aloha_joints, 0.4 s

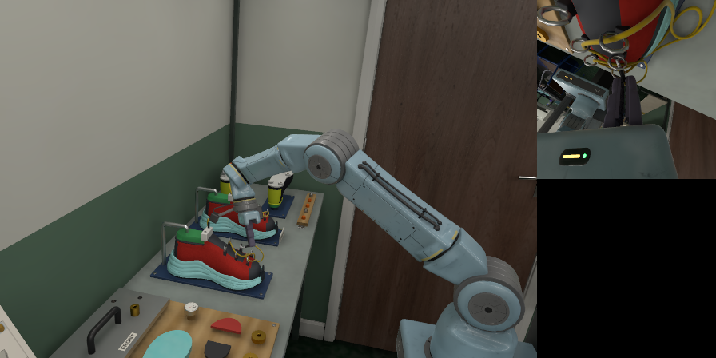R joints 13 54 -21 69 -9 103 84, 591 -201 107, -30 30 -91, 39 -83 -40, 4. Torso joints 506. Camera 367 722 630, 19 -92 -33, -97 -22 7
[0.233, 0.940, -0.363, 1.199, -0.155, 1.798, 1.471, 0.05, 0.506]

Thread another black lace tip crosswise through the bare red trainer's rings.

[0.225, 0.944, -0.379, 1.199, -0.066, 1.770, 1.568, 0.00, 0.506]
